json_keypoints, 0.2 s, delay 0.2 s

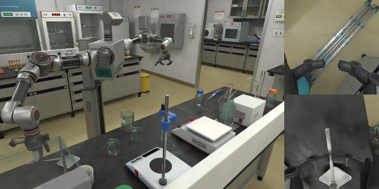R -54 -837 53, 4 1 -100, -45 89 -1, 2, tips 0 -12 129, 23 78 145, 0 7 130, -23 79 145. L 492 453 216, 5 47 -88, 100 -10 0, 22, tips 0 21 129, 23 -98 133, 0 -19 131, -23 -103 129. Base. Camera 484 -1472 653, -11 92 -37, 99 12 0
{"right": {"points": [-58.1, -837.8, 173.0, -48.7, -846.5, 53.2, -58.6, -826.9, 53.0], "thumb": [0.0, -12.4, 129.0], "index": [23.0, 78.3, 145.0], "middle": [0.0, 7.2, 130.5], "ring": [-23.0, 78.6, 144.7]}, "left": {"points": [486.0, 396.7, 322.4, 512.7, 450.6, 216.5, 470.8, 454.6, 216.3], "thumb": [0.0, 20.9, 128.9], "index": [23.0, -97.7, 133.4], "middle": [0.0, -18.9, 130.8], "ring": [-23.0, -102.5, 129.0]}, "base": [0.0, 0.0, 0.000]}

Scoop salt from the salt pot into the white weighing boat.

{"right": {"points": [-12.2, -851.8, 189.3, -25.0, -872.5, 71.3, -39.3, -858.6, 72.1], "thumb": [0.0, -5.5, 124.8], "index": [23.0, 78.5, 144.6], "middle": [0.0, -2.2, 124.6], "ring": [-23.0, 79.0, 144.5]}, "left": {"points": [485.8, 397.0, 322.4, 512.5, 450.8, 216.4, 470.7, 454.8, 216.2], "thumb": [0.0, 21.6, 129.0], "index": [23.0, -102.1, 129.1], "middle": [0.0, -18.8, 130.7], "ring": [-23.0, -101.9, 129.4]}, "base": [0.1, 0.1, 0.000]}
